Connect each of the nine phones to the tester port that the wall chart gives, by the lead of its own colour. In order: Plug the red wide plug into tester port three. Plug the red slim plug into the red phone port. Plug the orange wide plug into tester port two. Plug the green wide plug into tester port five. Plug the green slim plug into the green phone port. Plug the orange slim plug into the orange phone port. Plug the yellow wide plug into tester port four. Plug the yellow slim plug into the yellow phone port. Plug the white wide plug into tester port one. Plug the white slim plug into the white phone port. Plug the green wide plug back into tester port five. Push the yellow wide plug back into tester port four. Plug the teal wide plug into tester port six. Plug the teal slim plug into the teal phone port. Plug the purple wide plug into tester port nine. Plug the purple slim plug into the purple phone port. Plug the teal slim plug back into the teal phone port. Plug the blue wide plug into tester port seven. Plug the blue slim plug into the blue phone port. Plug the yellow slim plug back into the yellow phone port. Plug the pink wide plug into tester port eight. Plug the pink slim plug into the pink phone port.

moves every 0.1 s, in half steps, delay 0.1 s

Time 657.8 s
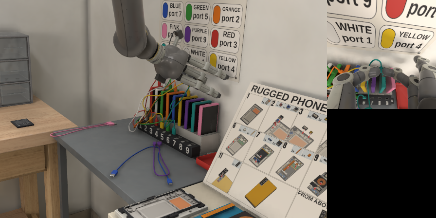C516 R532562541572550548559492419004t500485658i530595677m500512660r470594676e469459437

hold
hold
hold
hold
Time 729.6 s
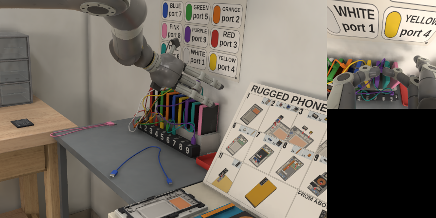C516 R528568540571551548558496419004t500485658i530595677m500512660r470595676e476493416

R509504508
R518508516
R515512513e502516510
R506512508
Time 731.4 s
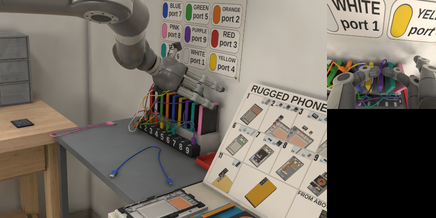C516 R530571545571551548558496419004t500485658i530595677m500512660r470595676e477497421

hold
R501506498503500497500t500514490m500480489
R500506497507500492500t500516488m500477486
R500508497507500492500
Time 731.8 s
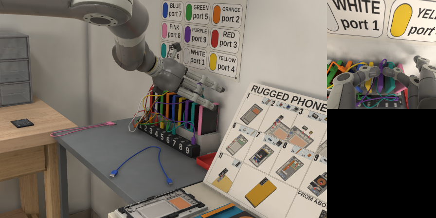C516 R530571545572549549558496419004t500485658i530595677m500512660r470595676e477498420

R500510500505500494500t500517488m500475485
R500512500504500495500
R500514500
R500516500t500515490m500474483
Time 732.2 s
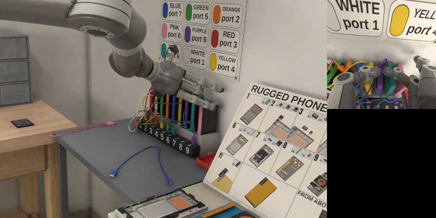C516 R530571544574544551558496419004t500486657i530595677m500513662r470595676e476503418

R500518500
R502520501
hold
Rt500515491m500473481
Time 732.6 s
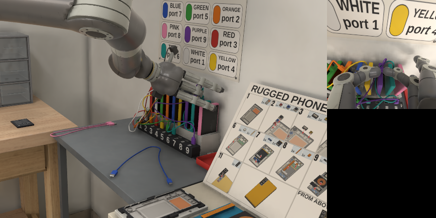C516 R530572544574543551558496419004t500486657i530595677m500514662r470595676e476504418

hold
hold
R502520501500506503500
R500522503500514503500
R499522504499516502500
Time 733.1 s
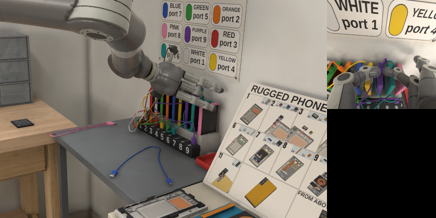C516 R530572544576543549555497417004t500486657i530595677m500514662r470595676e476504419

R500520506499514502500
R500518503499510502500
R502518501
hold
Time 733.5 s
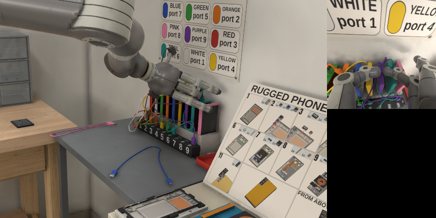C516 R529573544580543542548496412004t500486657i530595677m500514662r470595676e476508423

hold
R503518503500504503500
R502520501499510504500
R500520503497512503500e499524520
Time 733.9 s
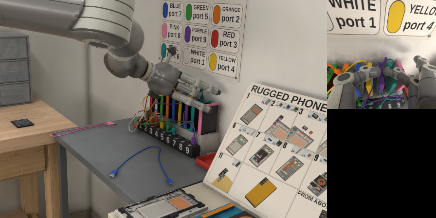C516 R530573544581543540546497411004t500486657i530595677m500514662r470595676e476509424

R502522504499512502500
hold
hold
hold
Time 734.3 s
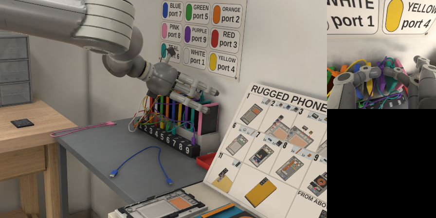C516 R530573544583544535540497409003t500487656i530595677m500514662r470595676e476512427

hold
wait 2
R502512501t500507497m500485491
Rt500499500m500499500
R500510500t500498500m500501500
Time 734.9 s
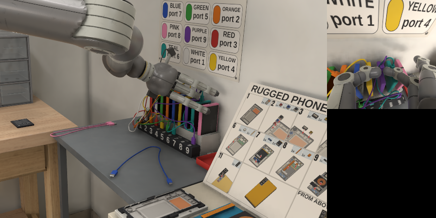C516 R530574544583544535540496408003t500487656i530595677m500514663r470595676e476512427

Rt500497500m500503500
R502502501t500495500m500505500
R502500501t500493501i500509496m500507499r500509496
R502492501499500502500t500492502i500517491m500503498r500519490
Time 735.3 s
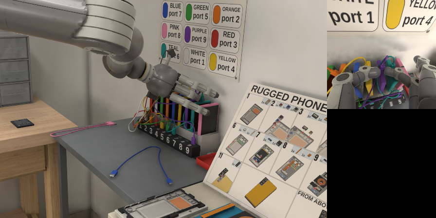C516 R529575544583544535540497409009t500485655i530595676m500517663r470595676e476512427

R503482500497498503500t500492503i500517490r500520488
R503476500497496503500t500493503i500514490m500499499r500516489
R503478500496496505500i500513491r500512491
R504488501495494509500i500511491r500509493
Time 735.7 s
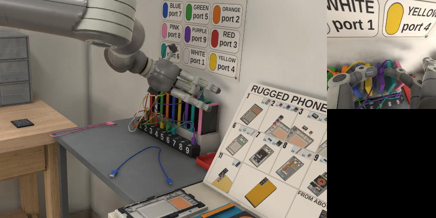C516 R530571544581547536542496409019t500477658i530614665m500519661r470617663e477509426

R509494502494490510500i500508493m500499499
R510496503491486513500r500502498
R512496505490484515500t500500501
R510498506491486513500t500501501
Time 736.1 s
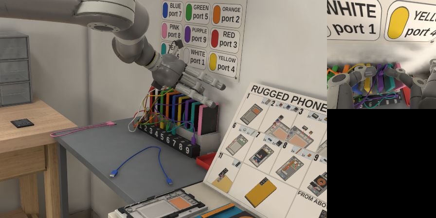C516 R531570545573555539550495414020t500475658i530623657m500519660r470623658e477501425

R507498504494490510500t500502500i500501500r500503497
R503498503498494506500t500502500
hold
Rt500502499
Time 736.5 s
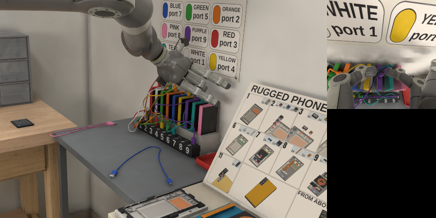C516 R532569546567561542556495417018t500477659i530625656m500519660r470622659e477495424

Rt500503499
Rt500505499m500496500r500502498
R501500496t500505499m500495500
R501502493t500505500e499504492
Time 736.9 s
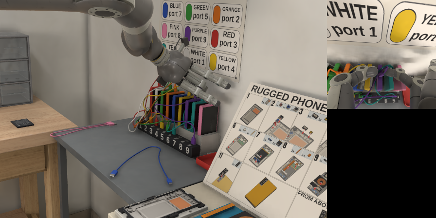C516 R532569546567561542556495417014t500480658i530625657m500517660r470622660e477495424

Rt500504500m500496500r500503497e500504494
R501504498t500504500
R500506500t500502498i500499501m500495498r500502498
R500508500t500502500i500500499m500499500r500504497
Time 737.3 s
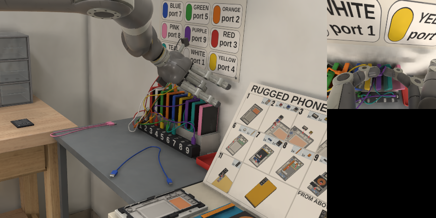C516 R533570545567561542556495417005t500484658i530625657m500513660r470621660e477495423

R502508501t500502499i500499501m500496498r500503497
R502510504t500502499i500497503r500499500
R502512504t500500501i500504497m500501501r500502498
R502514504499500502500i500503497m500502502
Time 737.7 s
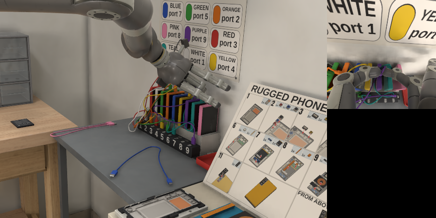C516 R532570545567561542556495417001t500486656i530622660m500511658r470621660e477496424

R503516503m500502502
R503516503t500499502
R503516503i500503497m500501502
R503516503m500500501
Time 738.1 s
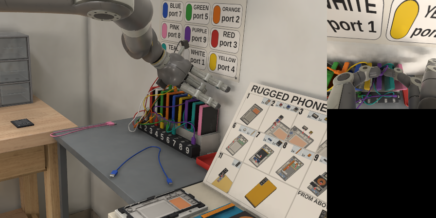C516 R532572546567561542556495417005t500485657i530622660m500514660r470624657e477496424

R503516503i500504496
Rm500498501
Rt500500502m500498501
Rt500501500i500502498m500497499
